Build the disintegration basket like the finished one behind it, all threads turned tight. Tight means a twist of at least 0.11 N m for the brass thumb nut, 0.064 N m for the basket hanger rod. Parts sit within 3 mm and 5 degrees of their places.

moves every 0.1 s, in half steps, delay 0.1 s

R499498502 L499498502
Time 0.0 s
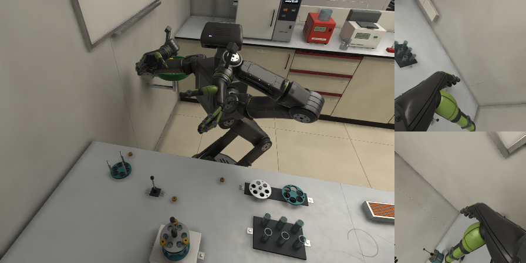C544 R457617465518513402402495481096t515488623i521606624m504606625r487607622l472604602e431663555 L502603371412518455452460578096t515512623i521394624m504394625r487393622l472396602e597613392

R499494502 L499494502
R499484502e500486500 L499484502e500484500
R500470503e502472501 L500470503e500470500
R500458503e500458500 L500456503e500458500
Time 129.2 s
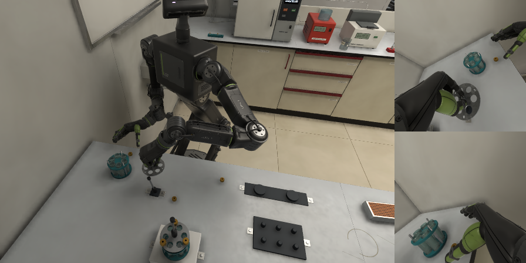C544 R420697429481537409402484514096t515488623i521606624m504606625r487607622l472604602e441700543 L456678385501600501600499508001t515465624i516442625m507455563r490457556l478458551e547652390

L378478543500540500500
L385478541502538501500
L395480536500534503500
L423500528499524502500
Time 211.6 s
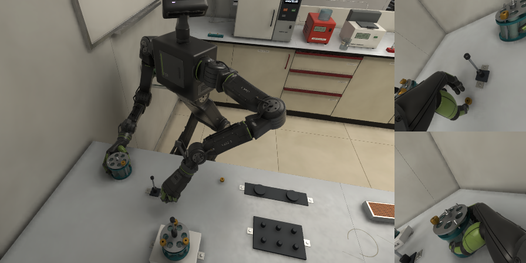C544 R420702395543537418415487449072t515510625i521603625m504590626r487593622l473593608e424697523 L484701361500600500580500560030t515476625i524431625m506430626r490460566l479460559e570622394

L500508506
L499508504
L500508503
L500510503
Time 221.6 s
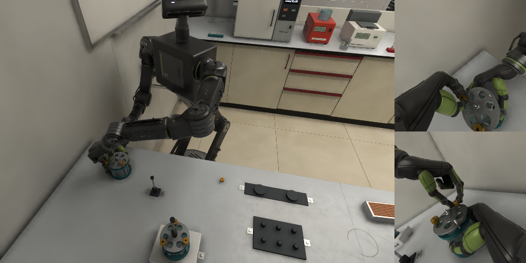C544 R419702395543536418415487449072t515510625i521603625m504590626r487593622l473593608e424698523 L412686392500600500594500466010t516467624i523442625m506442625r490457556l478458551e507627383

L500500503500590500500
R500498503 L500500506500598500500
L502500507500596500500
L502500507498588499500
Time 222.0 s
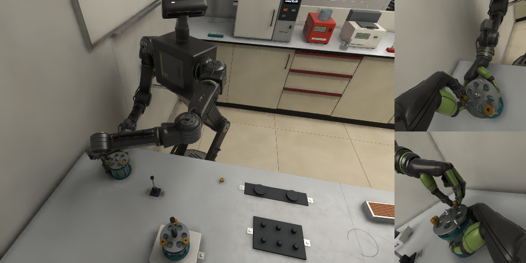C544 R419702395543537418415487449072t515510625i521603625m504590626r487593622l473593608e424698523 L412686391499600500553500415010t515466624i523441625m506442625r490457556l478458551e491633389

L502500507500574497500
Rm499491499 L502500507500556497500e416482557
L503500508498538499500
L503498508498520499500
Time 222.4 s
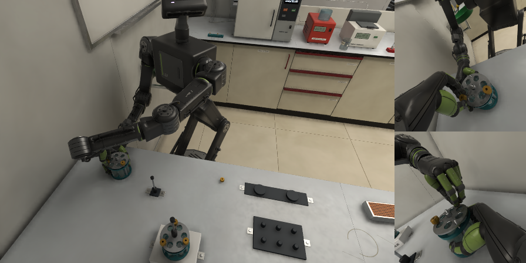C544 R419702395543537418415487449072t515510625i521603625m504590626r487593622l473593608e425698523 L412686391499600501506501400010t515466624i523441625m506442625r490457556l478458551e475630399

hold
hold
hold
hold
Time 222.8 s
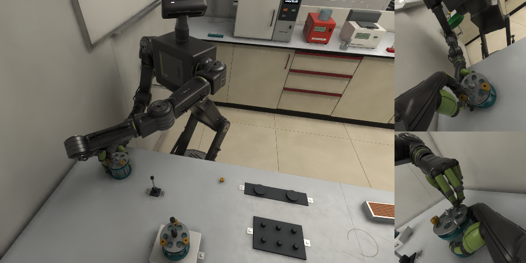C544 R419702395543537417415487450072t515510625i521603625m504590626r487593622l473593608e425698523 L412686391499600500501501400010t515466624i523442625m506442625r490457556l478458551e474630400

L503496503500494497500t499490497i500504499m500504498
L503494503500484497500t500497500i500501500m500501500
L503492503498466499500t500502500i500499500m500499500
L502492501500448500500t500503500i499497500m500497500
L503492500500426500500t500505500i500495500m500494500
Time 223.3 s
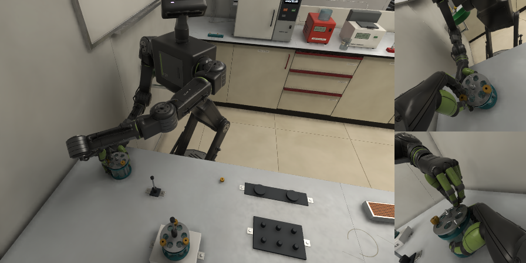C544 R419702395543536418415487449072t515510625i521603625m504590626r487593622l473593608e425698523 L412685391500600500520500402013t515468625i524440626m506440626r490457556l478458551e483631393

L503492500500406500500t501506500i500493500m500493500r500500503l500501501e603498446
L502492501502402501500t501504500m500495500r500502506l501502505e596486456
L500494503502408501500i500497500r501504505l500502504e579472470
L500496503502414501500r500502505l501501506
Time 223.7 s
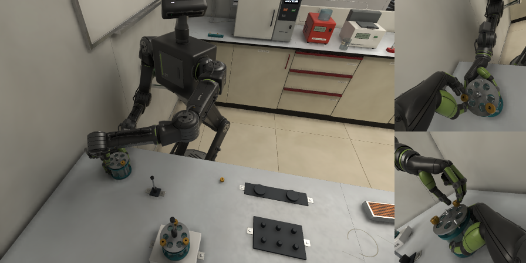C544 R419702395543537418415487449072t515510625i521603625m504590626r487593622l473593608e424698523 L412684391500600500577500436025t515473624i524433626m506433625r490458560l478460554e503628384

L500494503502424501500r500499503
L500496503502432501500r500499503l501500504
L499496502500436500500r500500502l500500502e506452500
L499496502500436500500
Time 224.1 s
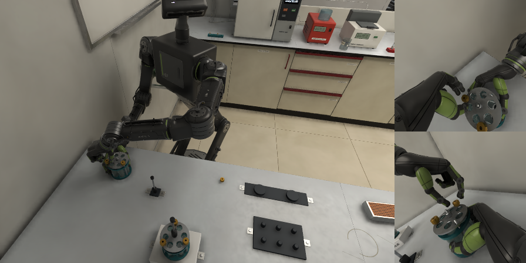C544 R419702395543537418415487449072t515510625i521603625m504590626r487593622l473593608e424698523 L412684391500600500599500486026t515474624i524433626m506433625r490459564l479461559e509619382

L499498504500438500500r500501501e488462505
L500498503500438500500
L499496502500436500500
L500498503502422501500e465498510
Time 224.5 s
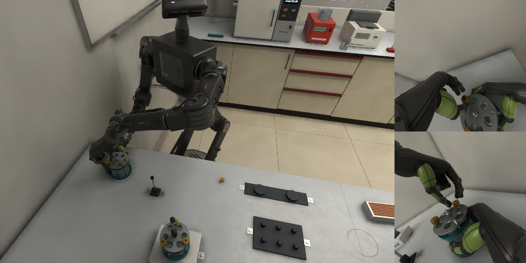C544 R419702395543537418415487449072t515510625i521603625m504590626r487593622l473593608e424697523 L412684391500600500595500533026t515474624i524433626m506433625r490460566l478461559e506613383

L500498503502408501500
L500498503500398500500e428502525
L500498503501390498500
L500498503501386498500e409508543
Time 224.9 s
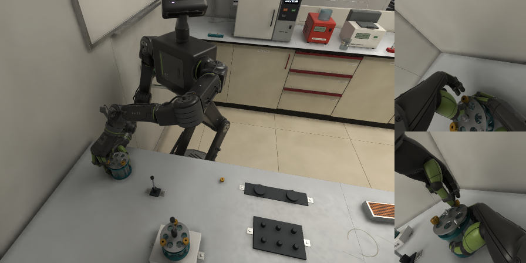C544 R419702395543537418415487449072t515510625i521603625m504590626r487593622l473593608e424698523 L412684391499600500551500586026t515474624i524433626m506433625r490460566l478461559e492614388

L502500504501384498500
L505500504501384498500
L503502505501384498500e420534558
L503504505501396498500
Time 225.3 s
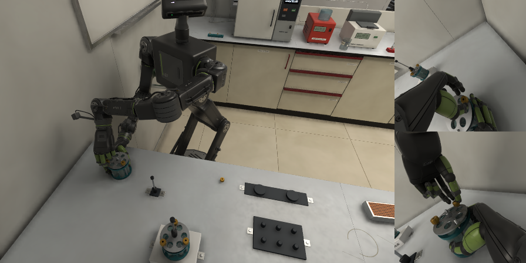C544 R419702395543537418415487449072t515510625i521603625m504590626r487593622l473593608e424698523 L412684391499600500467499594026t515474624i524433626m506433625r490460566l478461559e474619399

L503504505501416498500
L505504504501440498500
L503506503500462500500
L503504503500478500500
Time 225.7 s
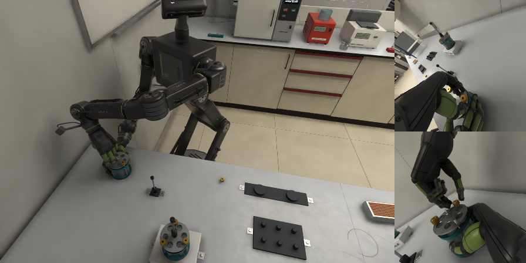C544 R419702395543537418415487449072t515510625i521603625m504590626r487593622l473593608e424698523 L412685391500600500421500562026t515474624i524433626m506433625r490460566l478461559e466625407

hold
hold
hold
hold
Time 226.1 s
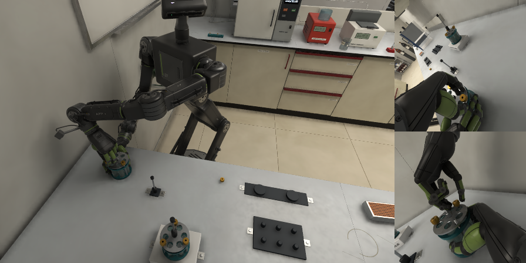C544 R419702395543537418415487449072t515510625i521603625m504590626r487593622l473593608e424698523 L412686392500600501418500557026t515474624i524433626m506433625r490460566l478461559e466625408

L503498500
L504498498
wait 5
L497496503t500495500i500505500m500505500
L495496503
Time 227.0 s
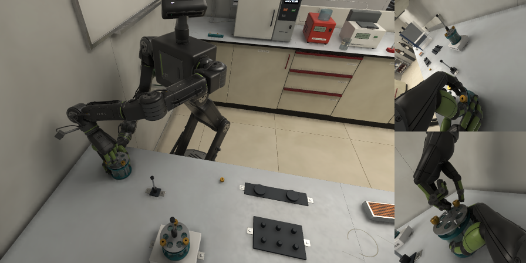C544 R419702395543537418415487449072t515510625i521603625m504590626r487593622l473593608e424698523 L412686391500600501418500557025t515474624i524433626m506433625r490460566l478461559e466625408

L497498503i500506500m500505500
L500498503497502500500t500496500i500506500m500505500
L503498503497504500500t500496500i500504500
L502498501500510500500t499500500i500501500m500501500
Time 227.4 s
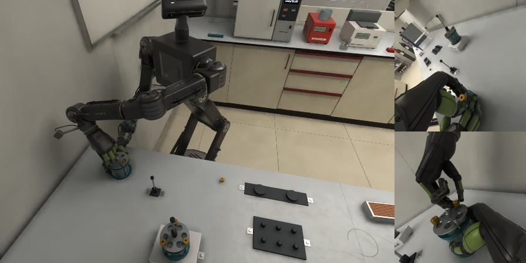C544 R419702395543537418415487449072t515510625i521603625m504590626r487593622l473593608e424698523 L411686391500600499418500558014t516468624i524440626m506439626r490460566l478461559e465625408

L502498501500522500500t500495498i499503498m500502498
L502498501500534500500t501490496i499505497m500505497r500500497l501500497
L500498500500554500500t501491497i499505498m500504498
L500496500500572500500m500504499r500500497
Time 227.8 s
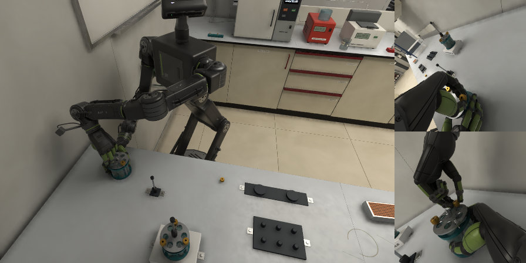C544 R419702395543536418415487449072t515510625i521603625m504590626r487593622l473593608e424698523 L411686391500600500432500573011t516466624i524441625m506440625r490460564l479461558e469624404

L501496498500588500500r500500497l501500498e553470454
L501496498500600500500t500492498m500505498l501500498
L500496500499604502500t500490497i499505499r500500497l500500498
L498496499499604502500t501488497m500505498r500500497l500500498e578478453
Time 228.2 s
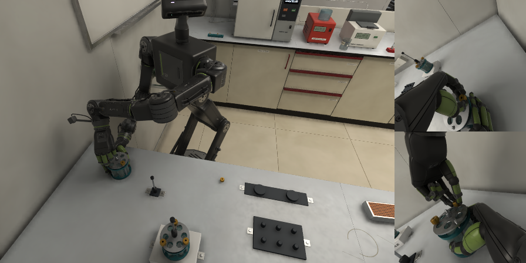C544 R419702395543537418415487449072t515510625i521603625m504590626r487593622l473593608e424698523 L411686391500600500495500600011t515467624i524442625m506441625r490460561l479460555e483618393

L498496499500606500500t501487496l500500498
L498496499500606500500r500499497l500499498
L498496499500604500500l500499498e576492471
Rm500491499 L500496500500600500500
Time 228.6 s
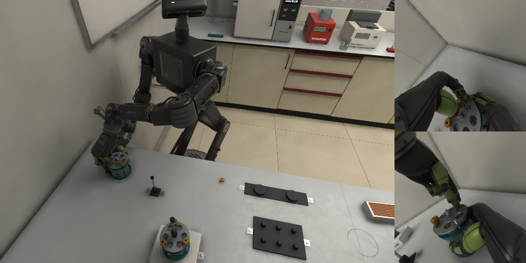C544 R419702395543537418415487449072t515510625i521603625m504590626r487593622l473593608e424697523 L411686391501600500568500573010t515467624i523442625m506442625r490460558l479460553e500615385

L500496500502586501500e542486489
L498496499500568503500r499498499l500499499
L498496499500560503500
L498496499500560500500
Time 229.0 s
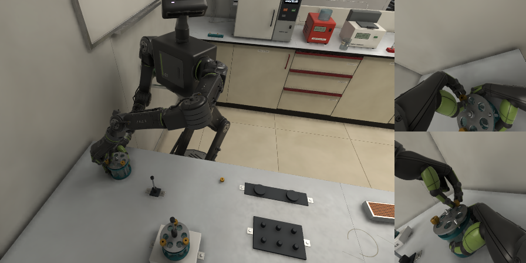C544 R419702395543537418415487449072t515510625i521603625m504590626r487593622l473593608e424697523 L412686392501600499598500521010t516467624i523442625m506442625r490458556l478459551e507614383

L498496499500558500500
L497496500502558501500e501558496
L497496500502558501500e497574500
L498496499500568500500e479578509
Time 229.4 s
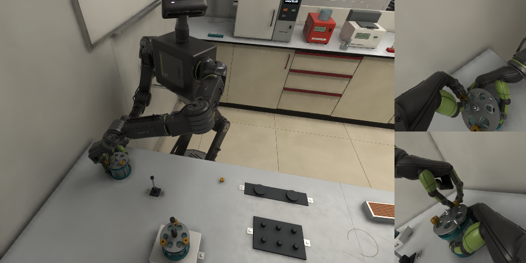C544 R419702395543537418415487449072t515510625i521603625m504590626r487593622l473593608e424697523 L411686391500600499597500476010t517467624i524442625m506442625r490458556l478458551e508624382

L499498502501580498500
L499500504501590498500t498487496i499506498r500499500
L499498504501600498500
L500498503501600498500
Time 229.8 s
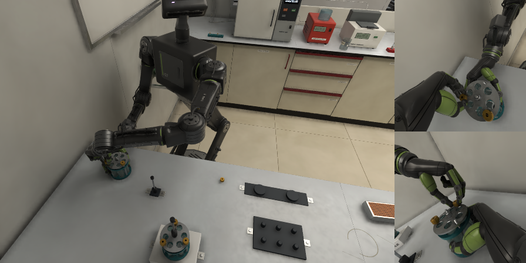C544 R419702395543537418415487449072t515510625i521603625m504591626r487593622l473593608e424697523 L411686391500600499565499424010t517466624i524441625m506442625r490457556l478458551e494633388

L502498504501588498500
L502498507501568498500
L502498507501550498500t497489496
L503498505501532498500
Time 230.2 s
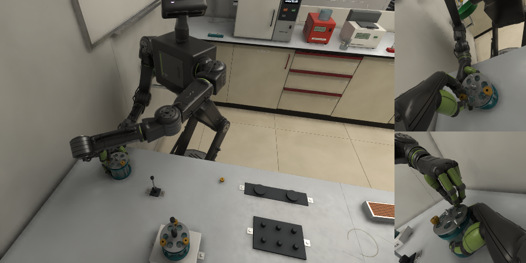C544 R419702395543537418415487449072t515510625i521603625m504591626r487593622l473593608e424697523 L411686391499600500510500401010t517466624i524441626m506441625r490457556l478458551e475631399

L503498505500514497500
L503498505500504497500
hold
hold
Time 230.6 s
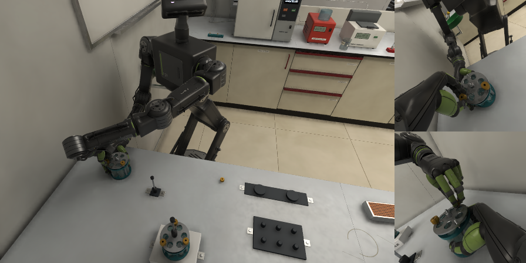C544 R419702395543537418415487449072t515510625i521603625m504591626r487593622l473593608e424697523 L411686391500600500500500400010t516465624i524441626m506441625r490457556l478458551e471631403

Rm499491499
hold
Lt498490497
L503496505500496500500t499495499i499503499m500503499
L502494504500488500500t500501500i500499500m500499500
L502492504501474498500t500502500i500497500m500498500
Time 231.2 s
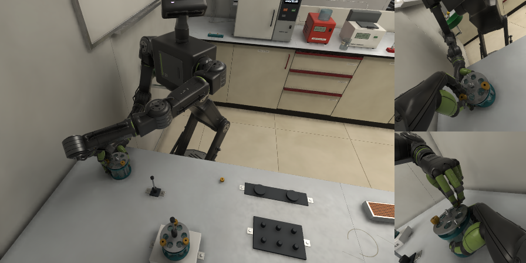C544 R419702395543537418415487449072t515510625i521603625m504591626r487593622l473593608e424697523 L411686391499600499501499400011t516466624i524440626m506440625r490457556l478458551e473631401

L502490504503456500500t500504500i500496500m500496500e559502456
L502492504503434500500t500506500i499494500m500493500r500501502l500501502e585504444
L503494503501414498500i499495499m500495500r500502504l500501503e599504443
L503494503502402501500i500497500r500502507l501503504
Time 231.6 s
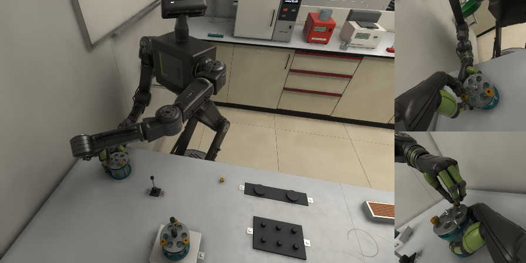C544 R419702395543537418415487449072t515510625i521603625m504590626r487593622l473593608e424698523 L411685391500600499539499408021t516471624i524434626m506435625r490458557l478459552e490631389

L502492501502404501500l501501505e591490462
L500492503502410501500i500501500e572472475
L499496504502420501500t499501501r500500502l500500503e551464484
L499498504503428503500r500500502
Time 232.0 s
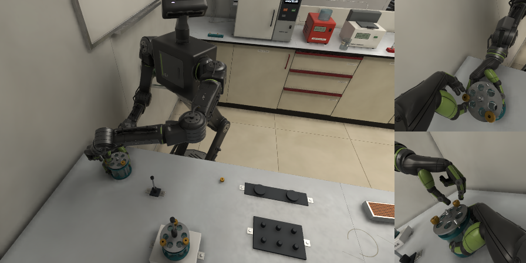C544 R419702395543537418415487449072t515510625i521603625m504590626r487593622l473593608e425697523 L411684391501600499589499455025t516473624i524433625m506433625r490459563l479461557e506626383

L499498504502432501500l500500502
L499494504502434501500r500500502e504460498
Re500502497 L499498504500436500500e492460503
L500498503500436500500
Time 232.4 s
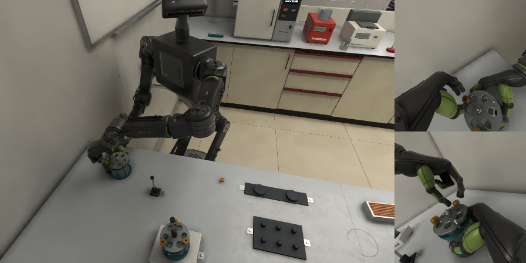C544 R419702395543537418415487449072t515510625i521603625m504590626r487593622l473593608e425697523 L411684391500600500600500504025t515474625i524433625m506433625r490459566l478461559e508618382

L500498503500434500500
Rt499525497 L499494502502426501500
L500498503502412501500e447498515
L500500503500400500500
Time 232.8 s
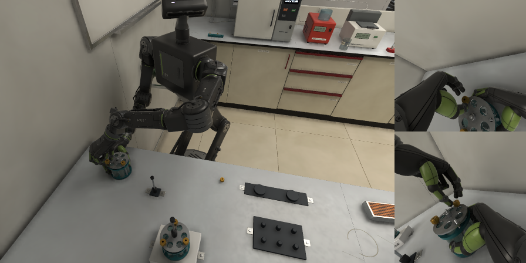C544 R420702395543537418415487449072t515510625i521603625m504590626r487593622l473593608e425698523 L411684391500600500584500554025t515474625i524433625m506433625r490459566l478461559e502617384

L499498502500390500500
L500500503501386498500e409512540
L502500504501386498500
L503500505500384500500e409518556
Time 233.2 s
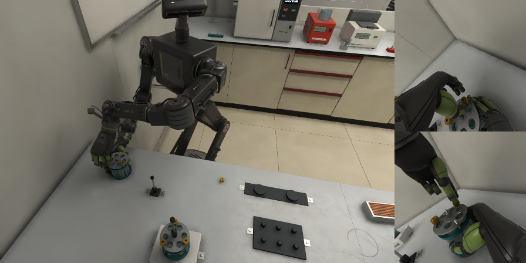C544 R419702395543537418415487449072t515510625i521603625m504590626r487593622l473593608e425697523 L411684391499600500517500599025t515474625i524433625m506433625r490459566l478461559e484619392

L503502505501384498500
L503502505501392498500
L503504505501410498500e443526554
L503504505500432500500
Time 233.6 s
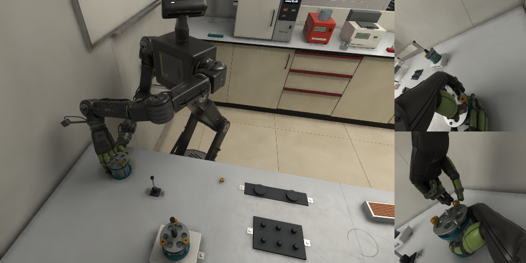C544 R419702395543537418415487449072t515510625i521603625m504590626r487593622l473593608e425698523 L411685391500600500439500579025t515474625i524433625m506433625r490459566l478461559e469624404

L503506503500456500500
L503506503500474500500
hold
L502498501500498500500
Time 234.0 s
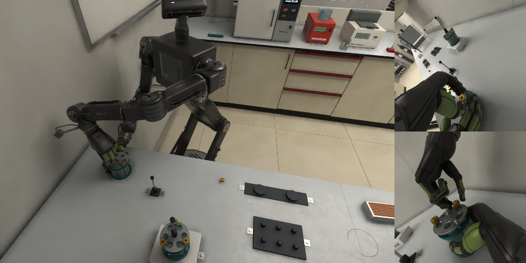C544 R419702395543537418415487449072t515510625i521603625m504590626r487593622l473593608e425698523 L411686392500600500418500557025t515474625i524433625m506433625r490459566l478461559e465627408

hold
hold
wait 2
Lt500497500i500501500m500501500
L504498501t500493500i500505500m500505500
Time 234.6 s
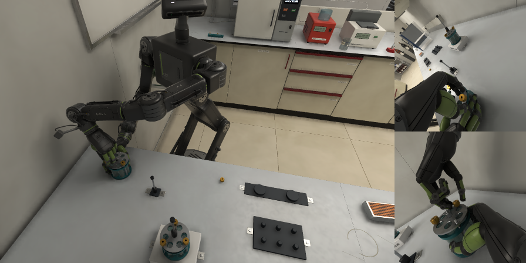C544 R419702395543537418415487449072t515510625i521603625m504590626r487593622l473593608e425698523 L411686391500600500418500557025t515473625i524434625m506434625r490459566l478461559e465627408

Le500492500
L503498503502500501500t500494500i500505500m500505500
L502498501502502501500t500498499m500502500
L503498500500504500500t501494498m500502499r500500499
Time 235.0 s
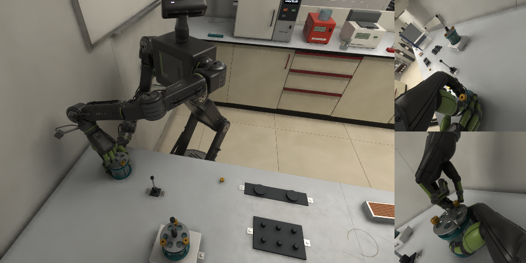C544 R419702395543537418415487449072t515510625i521603625m504590626r487593622l473593608e425698523 L412686392500600500418499558014t515467625i524438626m506439625r490459566l478461559e465626408

L503498500500508500500t501489496i499504498m500503498r500500497l501500498
L502498501500520500500t502485495i499505498m500505497
L503496500500536500500r500500497l501499497
Rt500525497 L503496500499554502500t501487496i499506498r500500497
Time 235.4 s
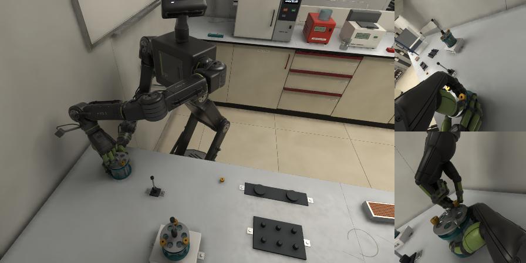C544 R419702395543537418415487449072t515510625i521603625m504590626r487593622l473593608e425698523 L411686392500600501429499570010t516465624i523439625m506440624r490459563l479460557e468625405

L501496498499570502500m499505498l501500498
L500496497499588502500r500500497l500500498e549474455
L500496497499602502500l500500498
L500496497499606502500
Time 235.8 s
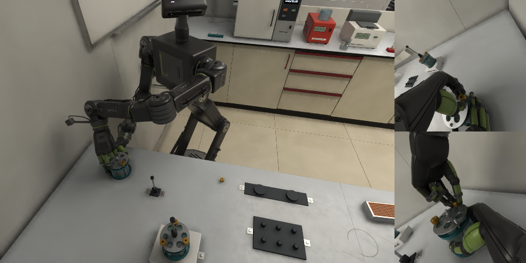C544 R419702395544537418415487449072t515510625i521603625m504591626r487593622l473593608e424697523 L411686391500600501484499599010t515465624i523440624m505441624r490459560l479460555e479620395

L498496499498606499500i499504499r500499497l500499498e576476455
L498496499497606500500
L498496499499608502500e582490463
L498494499500606503500t500486496m501503499r500499498l500499498
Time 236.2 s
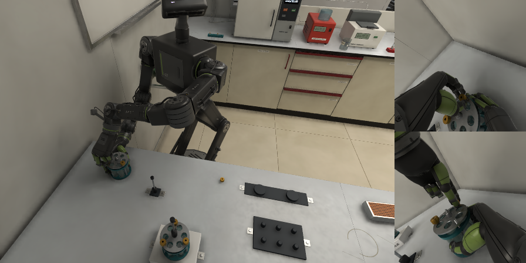C544 R419702395544537418415487449072t515510625i521603625m504591626r487593622l473593608e424697523 L412687392501600500561499580010t515466624i523440625m505441624r490458558l478459553e496616386

L498496499500600503500e562490480
L498496499499586502500
L496496499499572502500e520488496
L496496499500564500500
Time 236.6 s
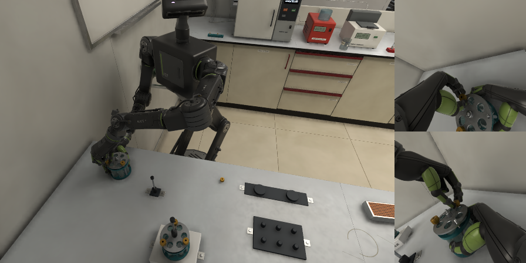C544 R419702395543537418415487449072t515510625i521603625m504591626r487593622l473593608e424697523 L412687391501600500597499526010t515466624i523440625m506441624r490458556l478458551e506614383

L497496497500560503500
Rt499525497 L496496499500560503500
L497496500499560502500e501558496
L497496500500562500500e493580502
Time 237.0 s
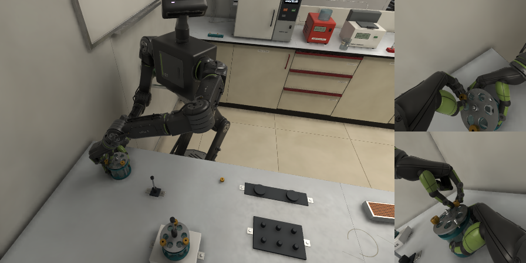C544 R419702395543537418415487449072t515510625i521603625m504591626r487593622l473593608e424698523 L412687391501600499598499481010t516465624i523440625m506441624r490458556l478458551e508620382

L497496500502570501500t499487495r499499500e478584510
L499496502502582501500
L499498502502592501500
L499498504500602500500t498489496i499506498m499505498
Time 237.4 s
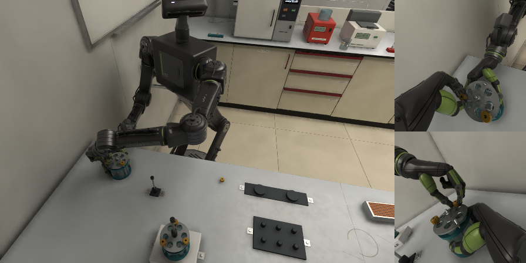C544 R419702395543537418415487449072t515510625i521603625m504591626r487593622l473593608e424697523 L412687391500600500570500429010t516464624i523439625m506440625r489457556l478458551e499633386

L499498504500598500500
L500498506500586500500
L500496506500568500500
L502496507501550498500
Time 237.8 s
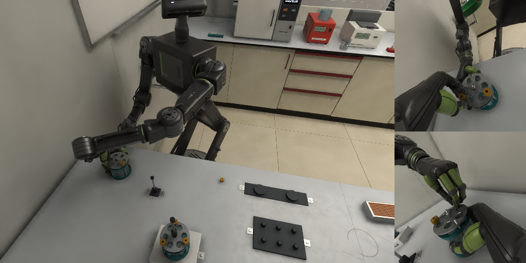C544 R419702395543537418415487449072t515510625i521603625m504591626r487593622l473593608e425697523 L411686391499600500514500401010t515464624i523439625m505440625r489457556l478458551e478632397

L502496507501530498500
L502496507500514500500
hold
hold
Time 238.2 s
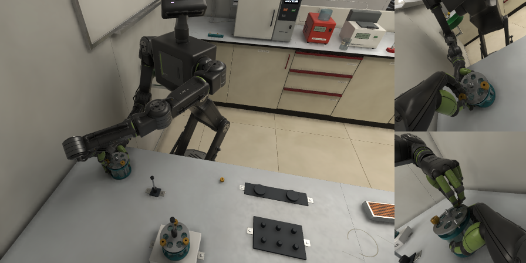C544 R419702395543537418415487450072t515510625i521603625m504591626r487593622l473593608e425698523 L411686391499600500500500400010t515465624i523439625m505440625r489457556l478458551e471631403

hold
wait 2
L502494504500494500500t499494498i500503499m500503499
L502492504500484500500t500499500i500499500m500500501
L502490504500468500500t500502500i500498500m500498500e550500461
